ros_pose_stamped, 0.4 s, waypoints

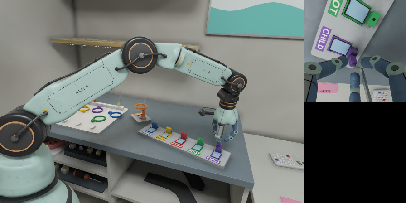R 372 -543 83, 12 -1 -99, 94 -33 12, 25, tips 0 -22 147, 17 9 146, -17 9 146. Base. Camera -365 -470 487, 89 28 -35, 31 -95 4
pose: {position: {x: 0.3720, y: -0.5429, z: 0.0829}, orientation: {x: 0.814, y: 0.577, z: 0.044, w: 0.041}}
gripper: {position: 0.0246}
thumb: {thumb_x: 0.0000, thumb_y: -0.0224, thumb_z: 0.1469}
index: {index_x: 0.0168, index_y: 0.0093, index_z: 0.1457}
middle: {middle_x: -0.0170, middle_y: 0.0091, middle_z: 0.1459}
base: {forward: 0.0000, left: 0.0000, turn_left: 0.000}

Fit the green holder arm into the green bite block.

pose: {position: {x: 0.3530, y: -0.5356, z: 0.0933}, orientation: {x: 0.814, y: 0.577, z: 0.045, w: 0.041}}
gripper: {position: 0.0278}
thumb: {thumb_x: 0.0000, thumb_y: -0.0222, thumb_z: 0.1471}
index: {index_x: 0.0188, index_y: 0.0113, index_z: 0.1467}
middle: {middle_x: -0.0181, middle_y: 0.0107, middle_z: 0.1461}
